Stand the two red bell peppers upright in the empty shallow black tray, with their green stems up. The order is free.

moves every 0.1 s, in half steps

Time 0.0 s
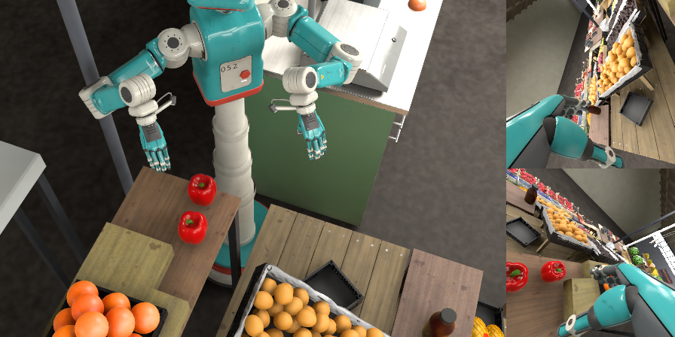C558 R443784436500600500538500407063t510492581i514569582m503570583r492570580l481569568e403782478 L526790447500600500462500592064t510508581i514431582m503430583r492430580l481431568e550778502

R500500504 L500500504
Lt500501500i500498500
Lt500505498i500493497m500496498r500498499
L502498504t500511494i500488493m500490494r500493496l500496498
Lt499514491i500483488m500488492r500487492l499492494
R503498506 Lt500512491i500489492m500489493r500487491l498488490
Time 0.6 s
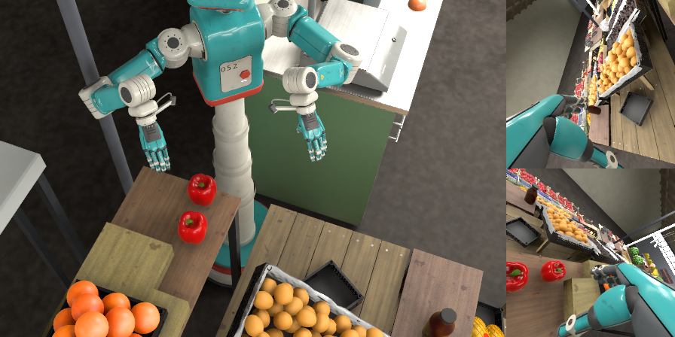C558 R443784436500600500538500407063t510492581i514569582m503570583r492570580l481569568e403782478 L526790447500600500462500592064t510518576i514420577m503421577r492423576l481428566e550778502

Li500492493m500491494r500492494l498489489
Li500495495m500494496r500494495
Li500496495l500496495
Lt500500499i500497496l500498497
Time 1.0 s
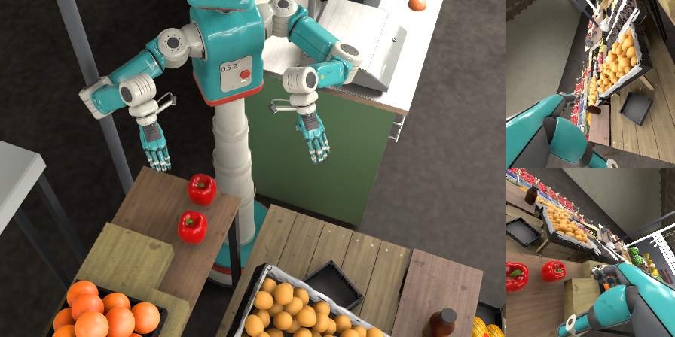C558 R443784436500600500538500407063t510492581i514569582m503570583r492570580l481569568e403782478 L526790447500600500462500592064t510525570i514413572m503412571r492413569l480418556e550778502

Lt499500500
R502492504498500500500 L495502507498502502500t500496503i500506503m500506504r500505504l501504504
R504480504496500500500 L484508505494504505500i500506503l501503504
R509462505494502501500e514486483 L468518505491506509500i500504502r500505504
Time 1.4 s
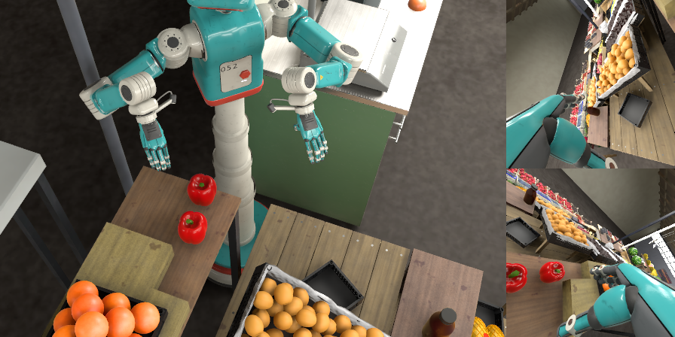C558 R443782436500600499538499407063t510492581i514569582m503570583r492570580l481569568e404782477 L524791448498600498463501593064t510522572i513419576m503417574r492416571l480420557e550779502

R512442505492504499500e522474476 L448528505487510513500t500498502i501500499l501502502
R516424505490504499500e530460473 L430538506484514518500i501499498e496518496
R518412504488504499500e536448475 L420544505482516520500t500499501i500497497l500501501e485544493
R519404506486504499500e536440481 L416546506482518524500i500497497
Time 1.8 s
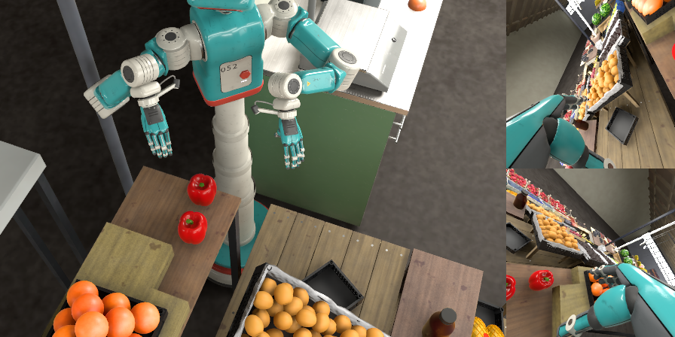C558 R446767436501600492535492407063t510492581i514569582m503570583r492570580l481569568e410774472 L510799447486598488472508596064t510520575i514421577m503418575r492418573l481421559e549786501

R521402506484504499500e537430489 L414546506482518526500i500497497
R521402506484504499500e534426499 L414546506482518524500i500497497
R521402506484506499500e537424507 L414546506482516524500i500497497
R521402506484506499500e538424517 L414548506482516524500i500498498
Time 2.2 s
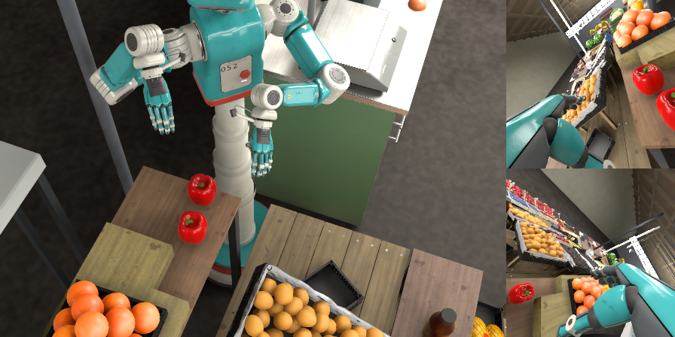C558 R450747436500598481532482407063t510492581i514569582m503570583r492570580l481569568e417758471 L491809447467592479482516597064t510519575i514419577m503418575r492418573l481421559e542797500

R521402506484506499500e540424524 L416548504484516526500i500498498
R519408506486504499500e543428530 L420546503486514523500i500498498
R517416507488504499500e545436532 L428544503488512519500
R512432505490504501500 L444538501489510515500i501498498
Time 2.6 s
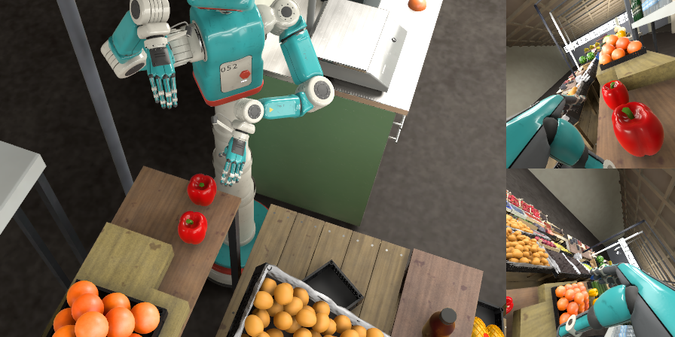C558 R454727436500596472529473408063t510492581i514569582m503570583r492570580l481569568e426743478 L473819447450583474489524596064t510519575i513420577m503418575r492418573l481421559e534808501

R511454505492504501500 L464530499495506509500i501498498
R508474503 L482520500498502504500i500498498
R504488504 L494508501i500498498
R500498504498500500500 Li500498498
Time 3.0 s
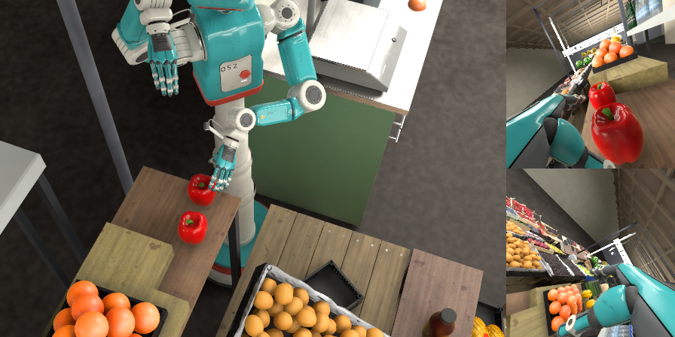C558 R455720436499595469527470409063t510492581i514569582m503570583r492570580l481569568e431738481 L468824446446580473490526596064t510519575i514420577m503418575r492418573l481421559e530811502

Li500497497
Li500497497
Li500498498
Li500498498
Li500498498
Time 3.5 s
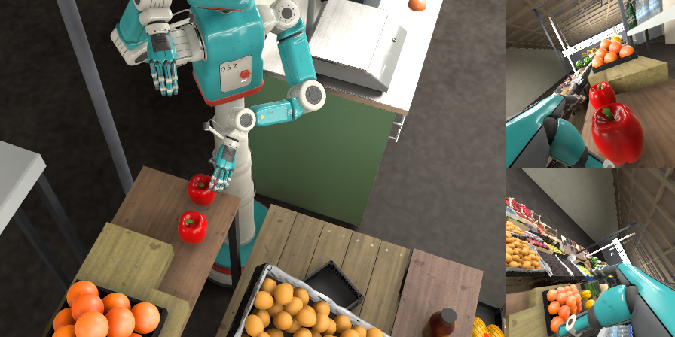C558 R455720436499595468527469409063t510492581i514569582m503570583r492570580l481569568e431738481 L468823446446580473490526596064t510519575i514420577m503418575r492418573l481421559e530811502

R505498508 L503498506
Li500498498
L503498506i500498498
R503500506 Li501498498
Li501498498
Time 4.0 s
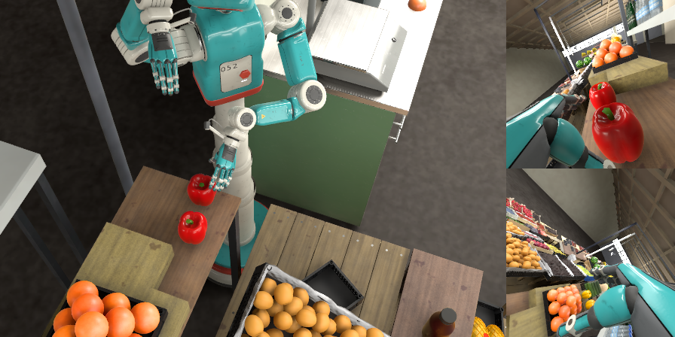C558 R456720436499595468527469409063t510492581i514569582m503570583r492570580l481569568e431738481 L468823447446580473490526596064t510519575i514420577m503418575r492418573l481421559e530811502

Li500498498
L496504500i500497497
L490512497i500497497
L481524494i500498498
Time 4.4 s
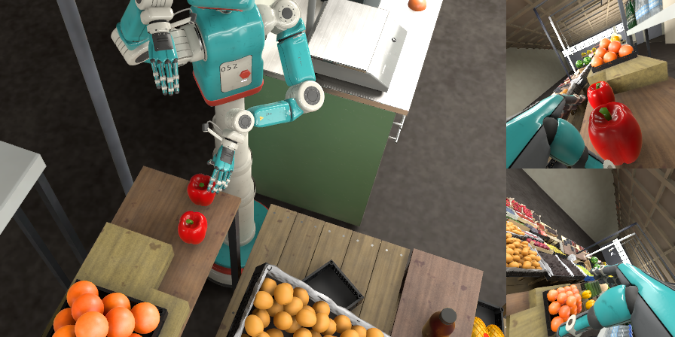C558 R456720436499595468527469409063t510492581i514569582m503570583r492570580l481569568e431738481 L466825446446580473490526596064t510519575i514419576m503418575r492418573l481421559e529812502

L475534490498500500500i500498498
L475534490i500498498
L481526494
L490516499i500498498
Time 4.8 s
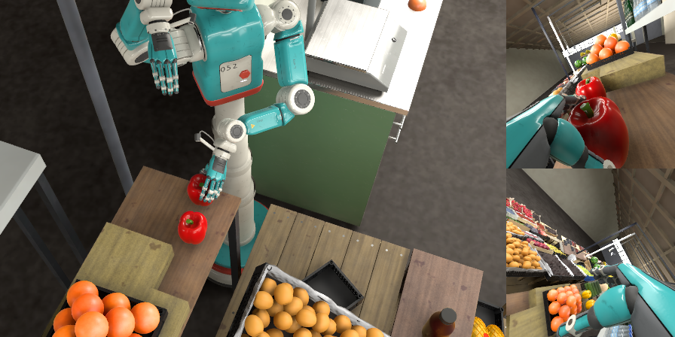C558 R455720436499595468527469409063t510492581i514569582m503570583r492570580l481569568e431738481 L462832443446580473490526596064t510519575i514420577m503418575r492418573l481421559e523814502

Li500498498
Li500498497
Li500498497
Lt500499501i500500499m500502502r500502502l501502502
Lt500495503i500510505m500505503r500505503l501504504
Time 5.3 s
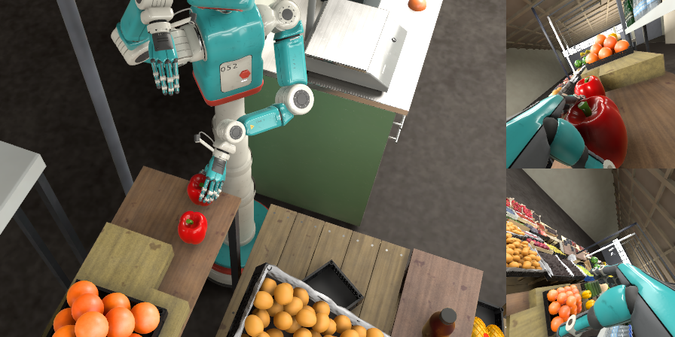C558 R456720436499595468527469409063t510492581i514569582m503570583r492570580l481569568e431738481 L461832443446580473490527596064t510519575i514419576m503419576r492418574l481422560e522815502

Li500510505m500505503r500505503
Li500508504m500505503r500506503l500504504
Lt500498501m500504503r500505503l500504503
Lt500498501m500504503r500504503l500508505
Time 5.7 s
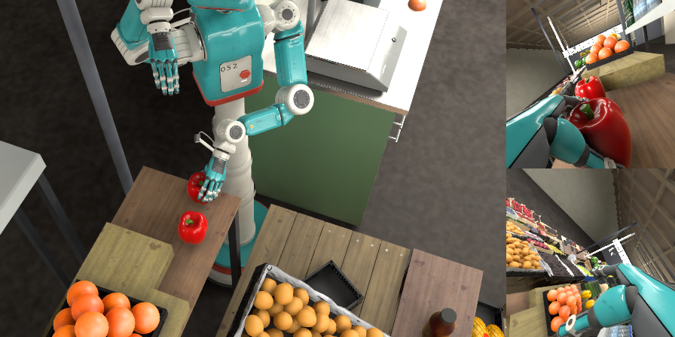C558 R456720436499595468527469409063t510492581i514569582m503570583r492570580l481569568e431738481 L461832443446580472490527596064t510514578i515428581m503425580r492425578l482427565e522815502

Lt500498502m500505503r500504502
Lt500497502m500506502r500505502l500504502
Lt500496502m500506501r500505501
Lt500497501m500505500r500504500l500499500
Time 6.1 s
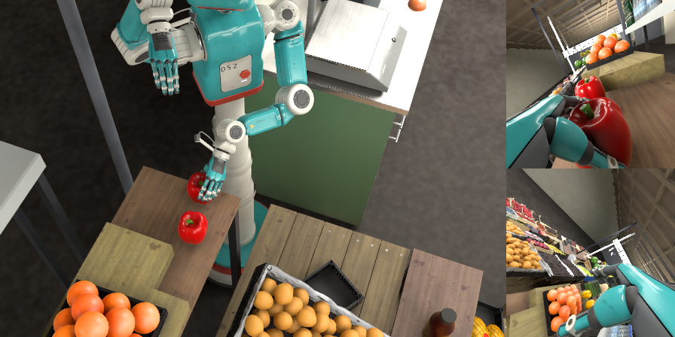C558 R456720436499595468527469409063t510492581i514569582m503570583r492570580l481569568e431738481 L461832443446580472490527596064t510513579i515428581m503432583r492431580l482434568e522815502

Lm500505500r500505500
Lm500501500r500505500l500496498
Lt500489503i499507502m500502500r500503500l500499499
Lt500479504i499512503m500505500
Lt500470503i499516504m500508501r500504501
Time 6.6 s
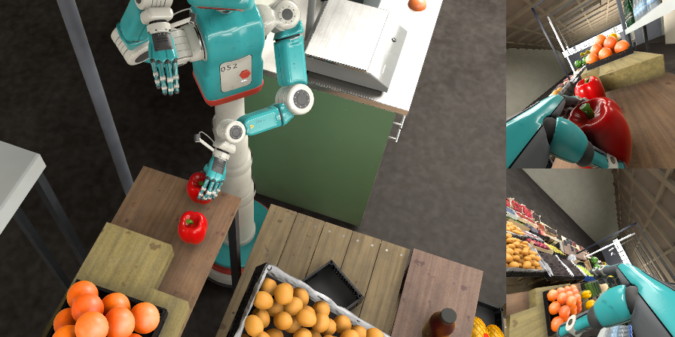C558 R456720436499595468527469409063t510492581i514569582m503570583r492570580l481569568e431738481 L461832443446580472490527596064t510510580i515431582m503433582r492436580l482431567e522815502

L502492502i499513503m500509501r500506501l500499499
L504480500t500468502i499517502m500513499
L512466495500498500500i499517502m501511499r501504500
L521456492500494500500i499516502m501509499l500499500
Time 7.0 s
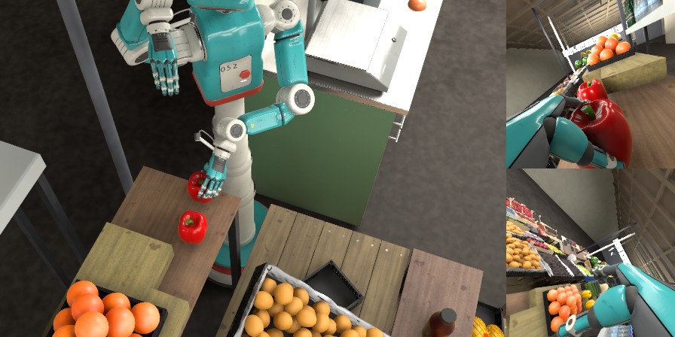C558 R455720436499595468527469409063t510492581i514569582m503570583r492570580l481569568e431738481 L462829442446580472490526596064t510510580i515433583m502437583r491438581l481430566e523813501

L541450482500488500500i498514502m501508500
L560446470500484500500
L573448463500480500500i498513502l500502501e531464485
L577452459500478500500e529464487
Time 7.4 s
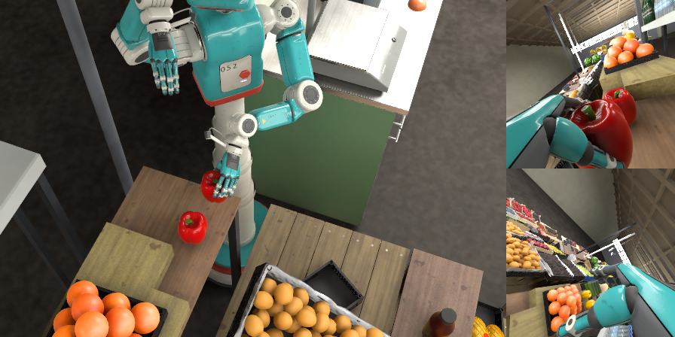C558 R456720436499595468527469409063t510492581i514569582m503570583r492570580l481569568e431738481 L474818436450580467479526594064t509510580i514433583m502437583r492438581l481430567e528807498

L578456457500478500500e525466490
L580458457500478500500e521468492
L583460458500476500500i499513502l500499499e517468492
L583462460498476500500e515468493
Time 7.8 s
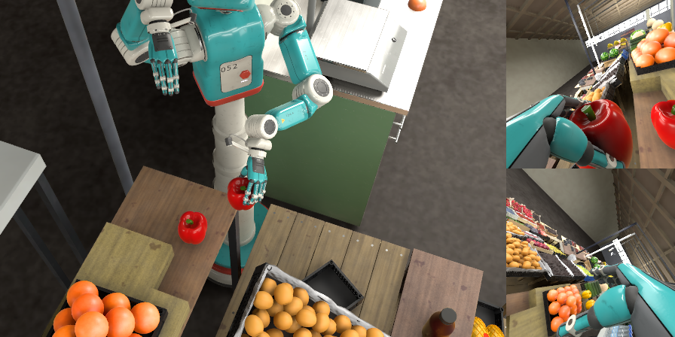C558 R456720436499595468527469409063t510492581i514569582m503570583r492570580l481569568e431738481 L491809426456580459464526590064t509510580i515433583m502437583r492438581l481431567e533800497

L583464460498476500500
L583466460500476500500
L585468460500476500500
L587468462500476500500
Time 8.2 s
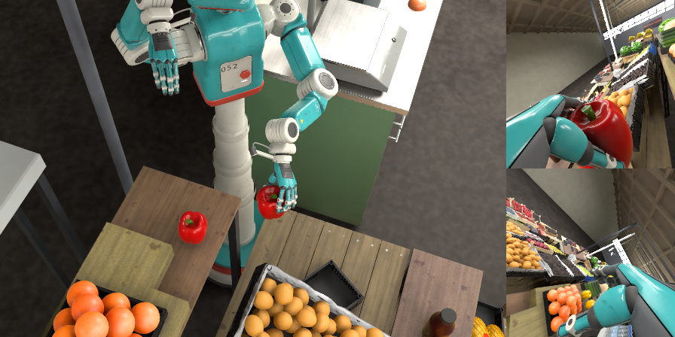C558 R456720436499595468527469409063t510492581i514569582m503570583r492570580l481569568e431738481 L509803416463580452449526582064t509510580i515433583m502437583r492438581l481430566e535794495

L581470466500478500500
L574474471500480500500
L558480479500484498500
L539486488498488498500
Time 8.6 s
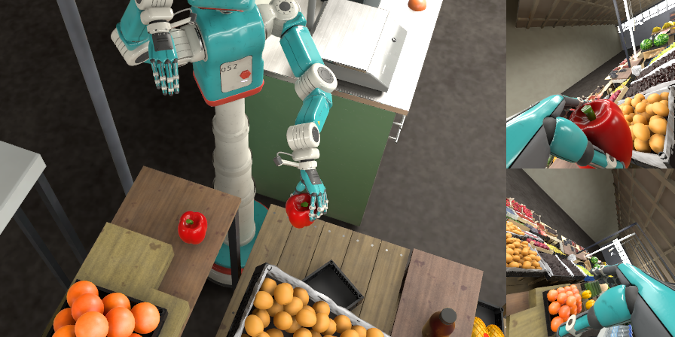C558 R456720436499595468527469409063t510492581i514569582m503570583r492570580l481569568e431738481 L524797408471580448437525574064t509510580i515433583m502437583r492438580l481430566e533787492

L522490498498492500500t502467502i498512501r500503500l500499500
hold
L503498508500500500500
Li499512502r501503500l500502501
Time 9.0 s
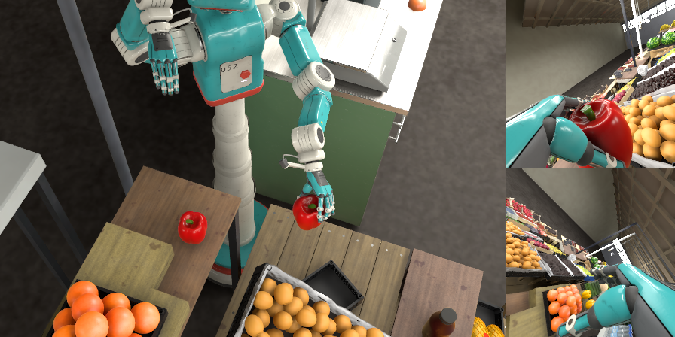C558 R455720436499595468527469409063t510492581i514569582m503570583r492570580l481569568e431738481 L527796407472580446435526572064t510510580i514433583m502437583r491439580l481429566e532785492

L501498508
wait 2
Li498512502l500499499
L499500510
hold
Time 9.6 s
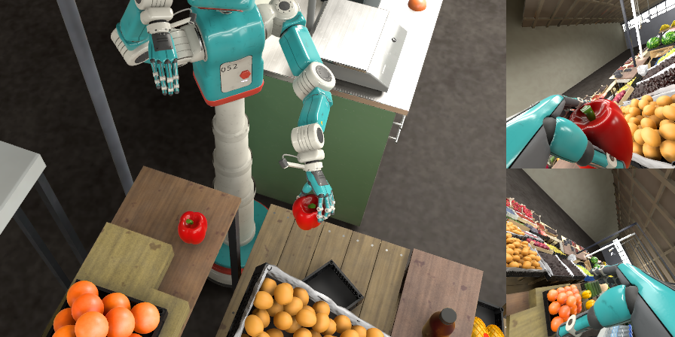C558 R456720436499595468527469409063t510492581i514569582m503570583r492570580l481569568e431738481 L527797407472580446435526572064t510510580i514433583m502437583r491439580l481430566e532785492

L499498510
hold
hold
Li499511502
R501504506 L501502508
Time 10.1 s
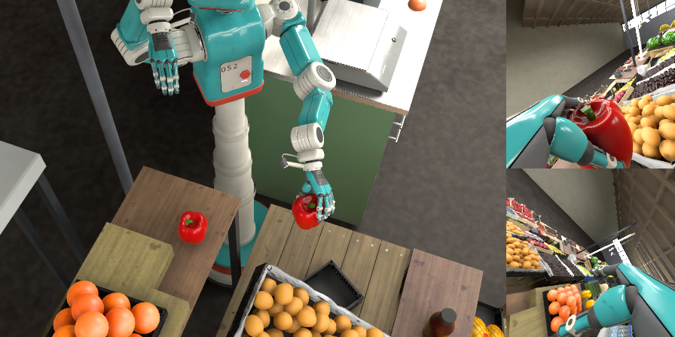C558 R456720436499595468527469409063t510492581i514569582m503570583r492570580l481569568e431738481 L527797407472580446435526572064t510510580i514433583m502437583r491439580l481430566e532786492

R501510506e504512498 L501510508e494510497
R502518504e508518499 L501518506e492522497
R502526504e508526499 L501524506e489530495
R503532506e506534497 L501530508e492536497
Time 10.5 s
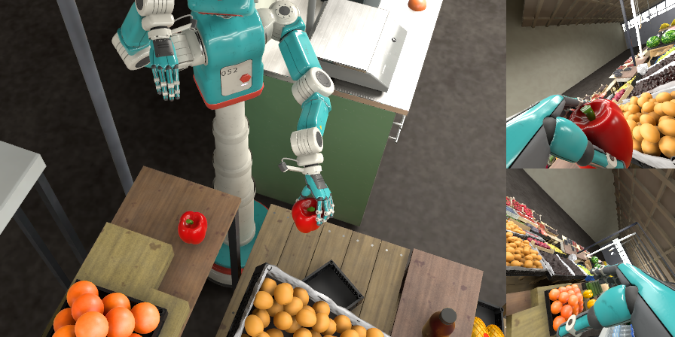C558 R455725436499595468527469409063t510492581i514569582m503570583r492570580l481569568e430742481 L527801407472580446435526572064t510510580i514432583m502437583r491439580l481430566e532790492

R503540506e504540496 L501538508e494542497
R503546506e499546494 L501544508t500467503i499511502e494546497
R501550506e495550492 L501550506e492550497
R500550504e495550492 L501550506e492550497
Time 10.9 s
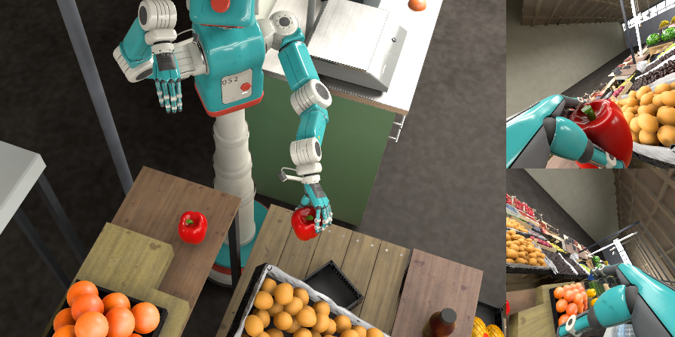C558 R456735436499595468527469409063t510492581i514569582m503570583r492570580l481569568e429751480 L527812407472580446435526572064t509510581i514432583m502437583r491438580l481430566e532801492

R500546504e501544494 L501544508e494546497
R503540506e506542495 L501538508e496542496
R503540506e506540497 L501538508e496540496
R502540504e506542497 L501538506e496542496
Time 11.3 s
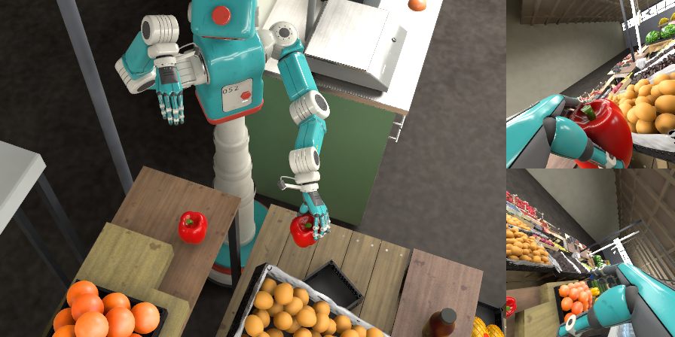C558 R456745436499595468527469409063t510492581i514569582m503570583r492570580l481569568e429761479 L527821407472580446435526572064t509510581i514432583m502436583r491438580l481430566e531811492

R502542504e506544495 L501540506e496544496
R502544504e503544494 L501542506e496544496
R501542506e504542496 L501540506e496542496
R501542506e504544496 L501540506t500468502i499510501r501504500e496544496
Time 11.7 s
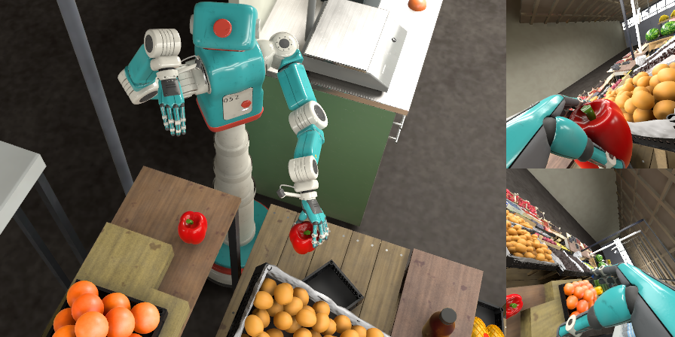C558 R456754436499595468527469409063t510492581i514569582m503570583r492570580l481569568e429770479 L527830407472580446435526572064t509509581i514432583m502436583r491438580l481430566e531822491

R500544504e503546494 L501542508e498546496
R502542504e505544493 L501542508e498544496
R502540504e506542495 L503540506e496542496
R502540504e506540497 L501538506e495540494
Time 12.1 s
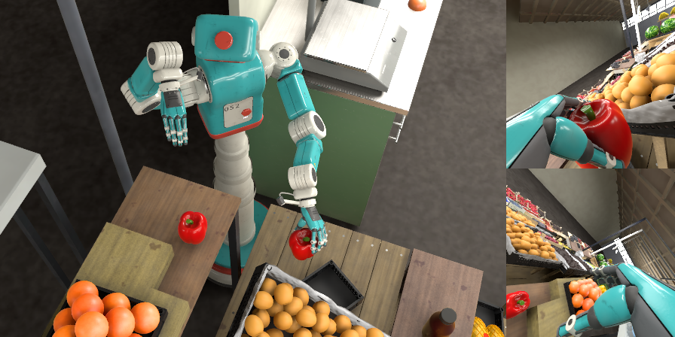C558 R456763436499595468527469409063t510492581i514569582m503570583r492570580l481569568e429779478 L527839407472580446435526572064t509509581i514432582m502436583r491438580l481430566e531832491

R500542504e504544496 L501542506e498544496
R501542506e506544495 L501540506e498544496
R501544506e505546493 L501542506e495546494
R502546504e503546494 L501544506e495546494
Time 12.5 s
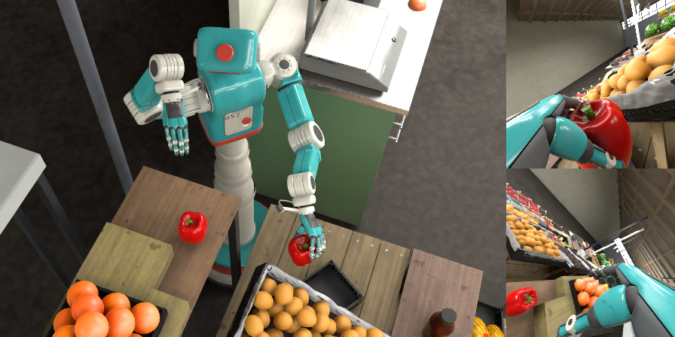C558 R456772436499595468527469409063t510492581i514569582m503570583r492570580l481569568e429789478 L527849407472580446435526572064t509509581i514432582m502436583r491438580l481430566e531843490

R502542504e506544495 L501542506e497544494
R502542504e506542495 L501540506500500500500e497544494
R502542504e503544494 L501540506e497544494
R500544504e501544492 L501542506e497544494
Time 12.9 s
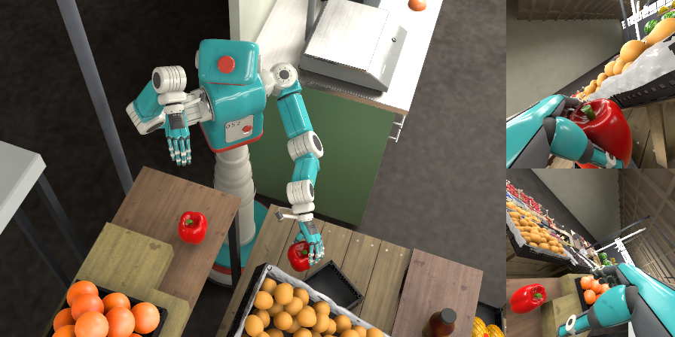C558 R456782436499595468527469409063t510492581i514569582m503570583r492570580l481569568e428798477 L527858407473580447435526572064t509509581i514432582m502436583r491438580l481430566e532853490

R501542506e503544494 L500540504e497544494
R501544506e503546494 L500542504e497546494
R502542504e505544493 L501540506t501469502i498510502m501510500r501505501e497546494
R502542504e505542493 L501540506e498546496
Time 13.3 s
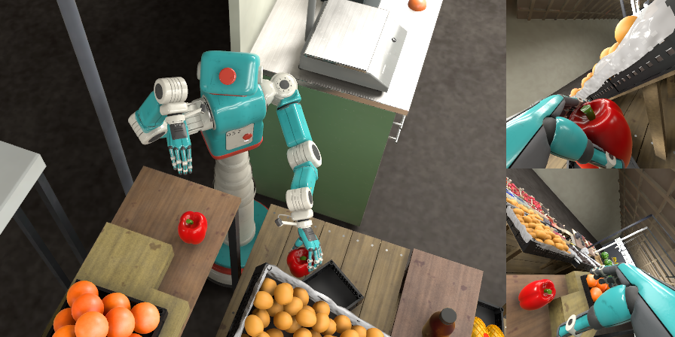C558 R456791436499595468527469409063t510492581i514569582m503570583r492570580l481569568e428808477 L527867407472580446435526572064t509509581i514431582m502436583r491438581l481430566e532864489

R500542504e503544494 L501542506e497546494
R500544504e503544494 L503544506r501504500e495548494
R500540504e505544493 L500540504e495546494
R500540504e505542493 L500538504e497544494
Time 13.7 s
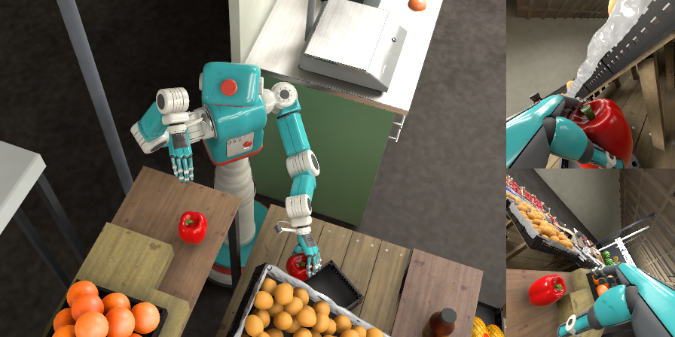C558 R456800436499595468527469409063t510492581i514569582m503570583r492570580l481569568e428817476 L527877407472580447435526572064t510509581i514431582m502436583r491438581l481430566e531875488

R501538506e506542495 L501536506e497544494
R501534506e510538497 L501530506e495542492
R503526506e514530499 L500524504e495534492
R502518504e510522497 L500516504e495524494
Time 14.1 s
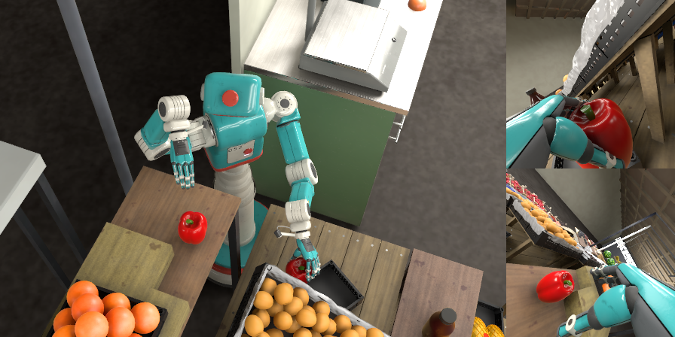C558 R456807436499595468527469409063t510492581i514569582m503570583r492570580l481569568e429825476 L527883407472580446435526572064t510509581i514431582m502436583r491438581l481430566e531884487

R500510504e504512496 L501510506t499470502i500510502e494514497
Le494504499
L500500504
hold
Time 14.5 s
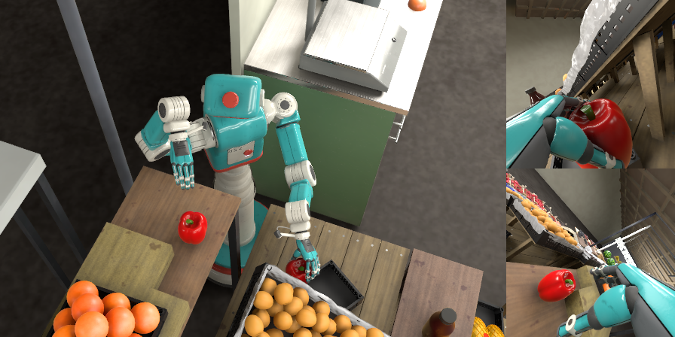C558 R455808437499595468527469409063t510492581i514569582m503570583r492570580l481569568e429826476 L527884408473580446435526572064t509509581i515431582m502436583r492438581l481430566e530887487

R502500504
hold
L502500504
L510500497500498500500
L521504488500494500500e509476493
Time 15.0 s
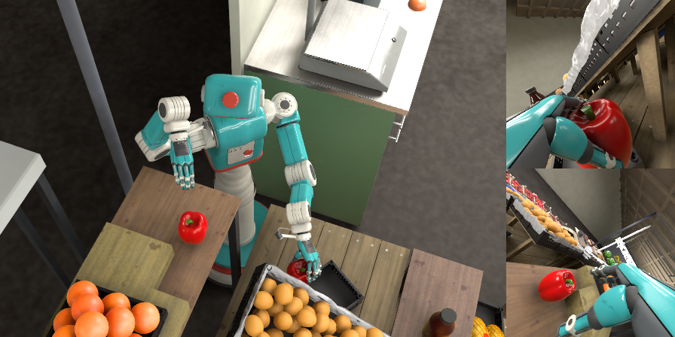C558 R456808437499595468527469409063t510492581i514569582m503570583r492570580l481569568e430826476 L528884406473580446434526571064t509509581i515431582m502436583r492438581l481430566e530886487

L530512477498490500500t501470503e511466491
L538520472498488500500e505458489
L530536479498490500500e499470492
L521550490500494500500e496488496
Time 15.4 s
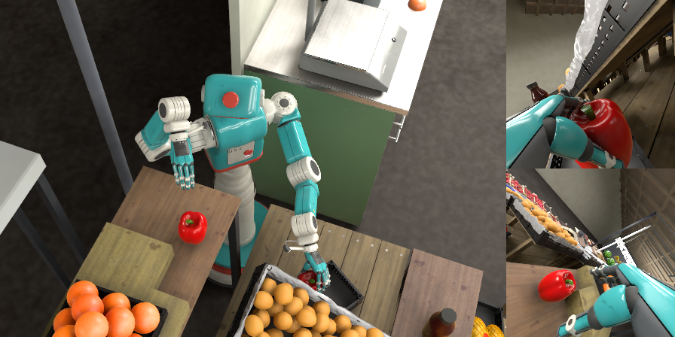C558 R456808437499595468527469409063t510492581i514569582m503570583r492570580l481569568e429826476 L534891400477579444429526566064t509509581i515432582m502436583r492438581l481430566e532879485

L510556499e494504499
L502552504e494508503
L501540506
L501528508
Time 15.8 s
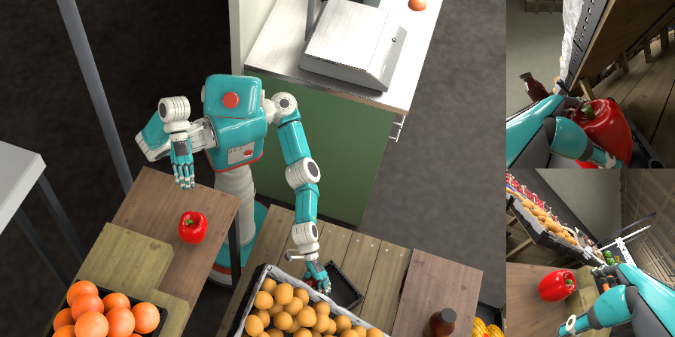C558 R456808437499595468527469409063t510492581i514569582m503570583r492570580l481569568e430826476 L535901400477580444429526566064t509509581i515432582m502436583r492438581l481430566e531881486

L499518508
L499512508
hold
hold
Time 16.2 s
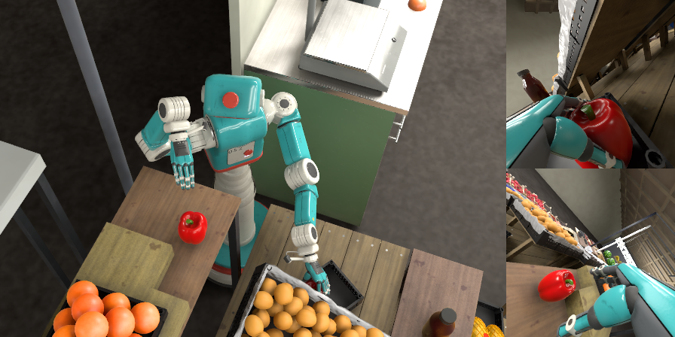C558 R456808437499595468527469409063t510492581i514569582m503570583r492570580l481569568e430826476 L535903400477580444429526566064t509509581i515432582m502436583r492438581l481430566e531882486

hold
L501500508t502470503i498510502
L501504508
L501508506
L501498506
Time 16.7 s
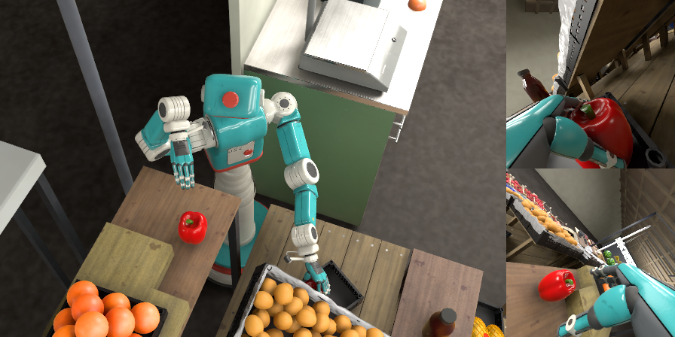C558 R455808437499595468527469409063t510492581i514569582m503570583r492570580l481569568e430826476 L535904400478580444429526565064t511509581i514431582m503436583r492438581l481430566e530882486

Lt499470503r500504501
hold
L499498508t498471503
Lr501503500
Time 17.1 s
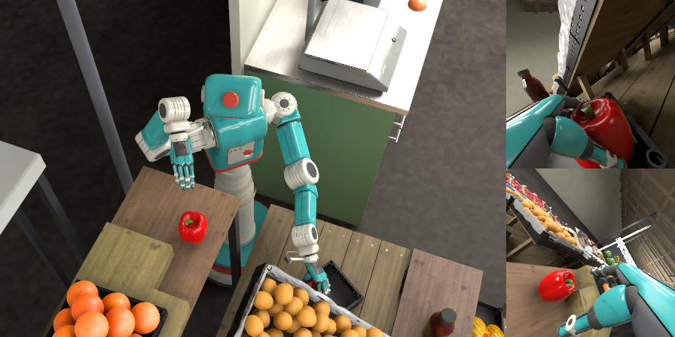C558 R456808436499595468527469409063t510492581i514569582m503570583r492570580l481569568e430826476 L535903400477580444429526566064t511509581i514431582m502436583r491438581l481430566e531882486

hold
Lt499477503i499508502m501508500r501502500
Lt499491502i500503501m500503500r500501500
Lt500501500i500499500m500499500r500499500l500499499
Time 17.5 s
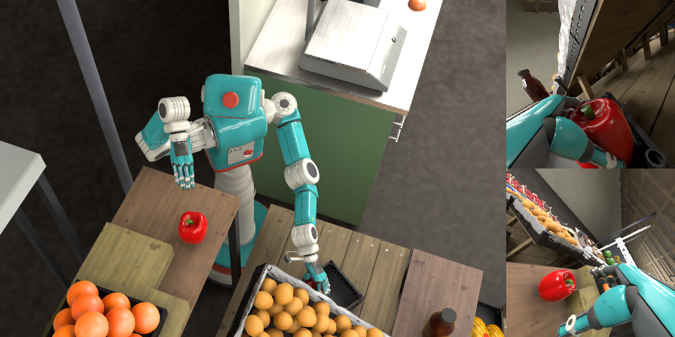C558 R456808436499595468527469409063t510492581i514569582m503570583r492570580l481569568e430826476 L535904400477580444429526566064t510510580i514431582m502435583r491437581l481430566e531882486

Lt500503498i500497498m500497500r500497500l500497498
Lt500504497i500495497m500495499r500497500l500495497
Lt499504497i500492495m500490496r500489497
L501498506i499491494r500489496l500499499
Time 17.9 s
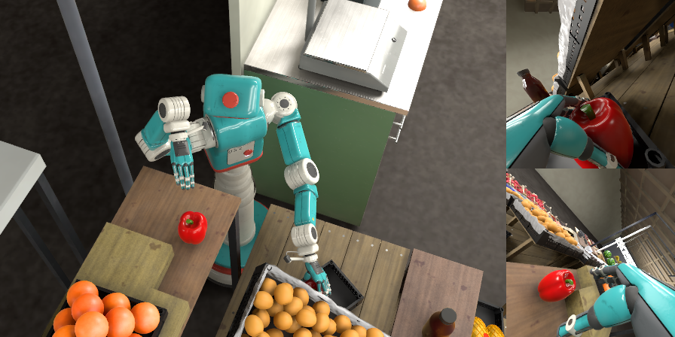C558 R456808437499595468527469409063t510492581i514569582m503570583r492570580l481569568e430826476 L535904400477580444429526566064t510517576i514425580m502427581r491429580l481425563e531882486

Lt498502498i499493494
Lt499502498i500499498
Lt500502498i500503501
Lt501498502
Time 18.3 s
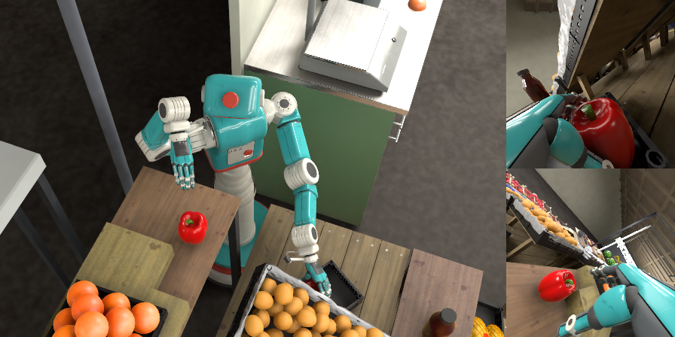C558 R456808436499595468527469409063t510492581i514569582m503570583r492570580l481569568e430826476 L535904400477580444429526566064t509519575i514423578m502424579r491424577l481426563e530882486

Lt499496503
Lt501496502
hold
hold
L501488514
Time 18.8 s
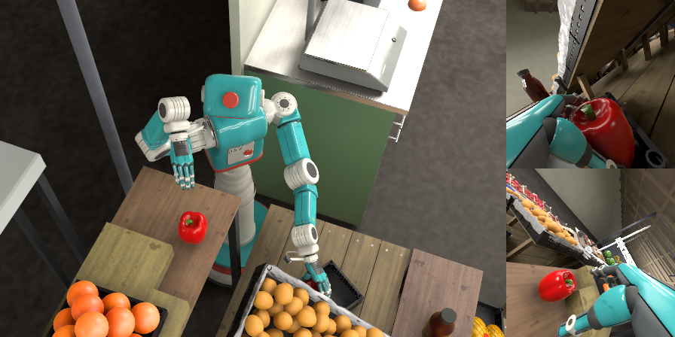C558 R456808437499595468527469409063t510492581i514569582m503570583r492570580l481569568e430826476 L535903400477580444429526566064t510514578i514424579m502424579r491424577l481426563e531882486

L504476524
L507464530
L505456532
L498456526
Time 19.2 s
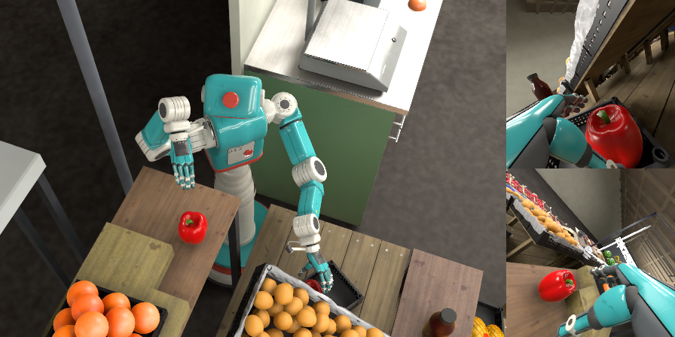C558 R456808437499595468527469409063t510492581i514569582m503570583r492570580l481569568e430826476 L536896405477580444429526566064t510514578i514424579m502424579r491424577l481426563e537885489

L494464521
L495478512
hold
hold
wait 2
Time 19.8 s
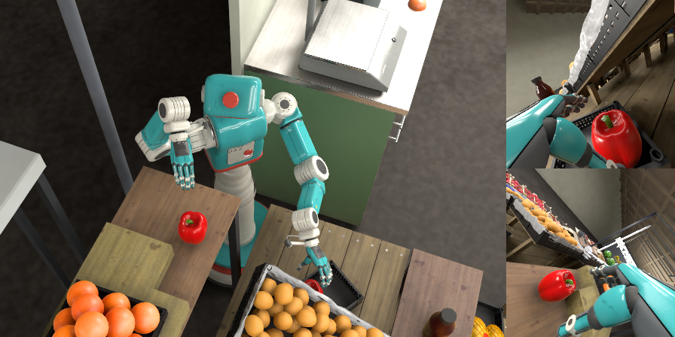C558 R456808437499595468527469409063t510492581i514569582m503570583r492570580l481569568e430826476 L535892406477580444429526566064t510514578i514424579m502424579r491424577l481426563e538885489

hold
L500498502
hold
hold
L500498504
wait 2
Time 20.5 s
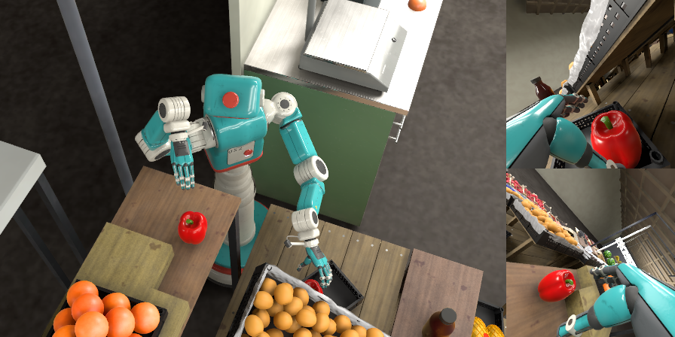C558 R456808437499595468527469409063t510492581i514569582m503570583r492570580l481569568e430826476 L535892406477580444429526566064t510514578i514424579m502424579r491424577l481426563e538885489

R500492504 L500492504
R501482506e504484500 L500480504498498500500e488486497
R501470506e500470500 L501468506e482474500
R501458506e502460500 L501456506e480462500
